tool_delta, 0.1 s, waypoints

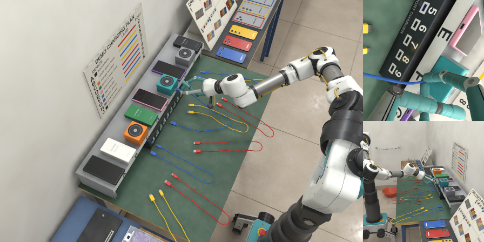R -9 1261 1001, -74 57 35, -52 -82 25, 34, tips 0 53 154, 4 3 199, -9 7 199. Base. Camera 1385, -1 83 55, 100 1 0

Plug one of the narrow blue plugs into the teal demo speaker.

R500500500500499500504t500500500i506504499m493504500 B500500500
